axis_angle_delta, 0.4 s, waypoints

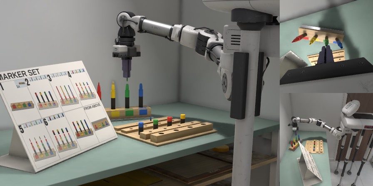R 861 -59 183, -1 1 -100, -1 -100 -1, 3. Base. Camera -597 1136 429, 74 -65 -17, -66 -76 1

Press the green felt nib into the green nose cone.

position: 0.0 0.0 -0.6; rotation: -0.11 -0.84 -0.53 0.1; gripper: 0.0
